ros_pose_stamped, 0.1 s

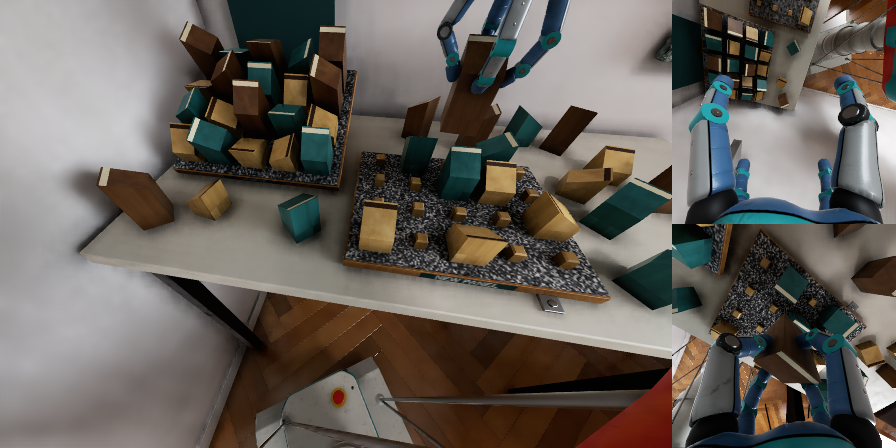R 361 -300 195, 1 0 -100, -65 -76 -1, 37, tips 0 -26 122, 25 0 122, 0 25 122, -25 0 122. L 449 14 515, 0 0 -100, -89 -45 0, 126, tips 0 73 123, 73 0 123, 0 -73 123, -73 0 123. Base. Head -23 50. Camera 148 -30 282, 59 -25 -77, -39 -92 0
right_pose: {position: {x: 0.3607, y: -0.3000, z: 0.1946}, orientation: {x: -0.938, y: 0.347, z: -0.007, w: 0.001}}
right_gripper: {position: 0.0374}
right_thumb: {thumb_x: 0.0000, thumb_y: -0.0258, thumb_z: 0.1218}
right_index: {index_x: 0.0255, index_y: 0.0000, index_z: 0.1218}
right_middle: {middle_x: 0.0000, middle_y: 0.0250, middle_z: 0.1221}
right_ring: {ring_x: -0.0254, ring_y: 0.0000, ring_z: 0.1219}
left_pose: {position: {x: 0.4486, y: 0.0143, z: 0.5152}, orientation: {x: 0.852, y: -0.524, z: 0.001, w: 0.001}}
left_gripper: {position: 0.1261}
left_thumb: {thumb_x: 0.0000, thumb_y: 0.0727, thumb_z: 0.1231}
left_index: {index_x: 0.0728, index_y: 0.0000, index_z: 0.1231}
left_middle: {middle_x: 0.0000, middle_y: -0.0728, middle_z: 0.1231}
left_ring: {ring_x: -0.0728, ring_y: 0.0000, ring_z: 0.1231}
base: {forward: 0.0000, left: 0.0000, turn_left: 0.000}
head: {pan: -0.397, tilt: 0.871}

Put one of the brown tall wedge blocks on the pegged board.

right_pose: {position: {x: 0.3478, y: -0.3662, z: 0.1949}, orientation: {x: -0.947, y: 0.320, z: -0.002, w: -0.003}}
right_gripper: {position: 0.0224}
right_thumb: {thumb_x: 0.0000, thumb_y: -0.0021, thumb_z: 0.1091}
right_index: {index_x: -0.0092, index_y: 0.0000, index_z: 0.1009}
right_middle: {middle_x: 0.0000, middle_y: -0.0099, middle_z: 0.1001}
right_ring: {ring_x: 0.0086, ring_y: 0.0000, ring_z: 0.1010}
left_pose: {position: {x: 0.4484, y: 0.0143, z: 0.5153}, orientation: {x: 0.852, y: -0.523, z: 0.000, w: 0.000}}
head: {pan: -0.396, tilt: 0.870}
